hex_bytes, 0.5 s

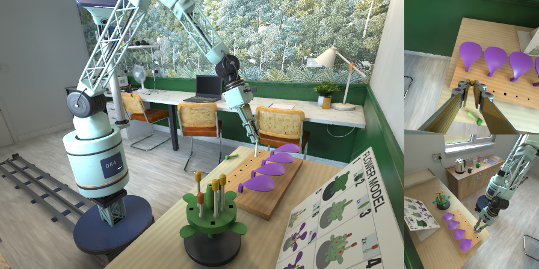R 227 369 876, 35 91 -23, -54 0 -84, 14. Camera 493, -2 37 93, 100 4 0

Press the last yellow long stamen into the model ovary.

9719C05387647E9963FF8
